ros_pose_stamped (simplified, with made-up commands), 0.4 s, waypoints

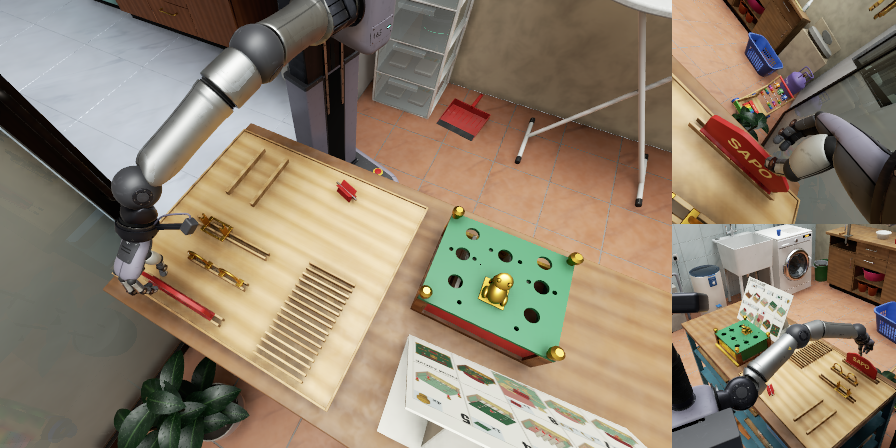R 226 -783 137, 1 1 -100, 25 -97 -1, 19, tips 13 24 104, 20 55 106, 5 55 105, -9 34 56. Base. Camera 640 -690 748, -35 33 -88, 72 69 -3
pose: {position: {x: 0.2264, y: -0.7834, z: 0.1373}, orientation: {x: -0.992, y: -0.128, z: -0.004, w: 0.005}}
gripper: {position: 0.0190}
thumb: {thumb_x: 0.0129, thumb_y: 0.0237, thumb_z: 0.1044}
index: {index_x: 0.0200, index_y: 0.0552, index_z: 0.1056}
middle: {middle_x: 0.0054, middle_y: 0.0554, middle_z: 0.1051}
ring: {ring_x: -0.0087, ring_y: 0.0341, ring_z: 0.0556}
base: {forward: 0.0000, left: 0.0000, turn_left: 0.000}

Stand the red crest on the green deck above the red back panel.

pose: {position: {x: 0.2232, y: -0.7866, z: 0.1297}, orientation: {x: -0.993, y: -0.121, z: -0.003, w: 0.001}}
gripper: {position: 0.0197}
thumb: {thumb_x: 0.0130, thumb_y: 0.0231, thumb_z: 0.1046}
index: {index_x: 0.0203, index_y: 0.0552, index_z: 0.1057}
middle: {middle_x: 0.0053, middle_y: 0.0558, middle_z: 0.1052}
ring: {ring_x: -0.0087, ring_y: 0.0341, ring_z: 0.0551}
base: {forward: -0.0005, left: -0.0004, turn_left: 0.000}
